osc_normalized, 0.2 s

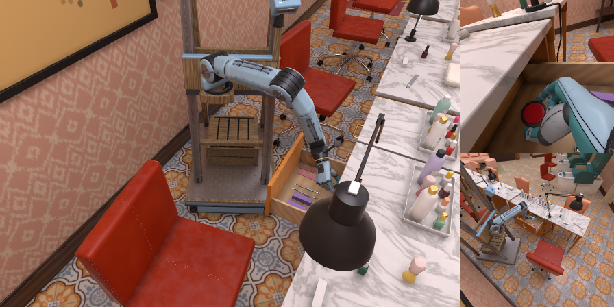R 647 491 94, 34 66 -67, 89 -46 0, 31, tips 15 13 124, 15 73 125, 6 45 63, -10 42 56, -22 41 51. Camera 1592 71 1201, -72 -4 -69, -4 100 -1

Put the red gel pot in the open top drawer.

[0.023, 0.036, -0.193, 0.000, 0.000, 0.000, 0.67, 0.000, 0.000, 0.000, 0.000, 0.000, 0.000, 0.000, 0.000, 0.000, 0.000, 0.000, 0.000, 0.000, 0.000, 0.000]
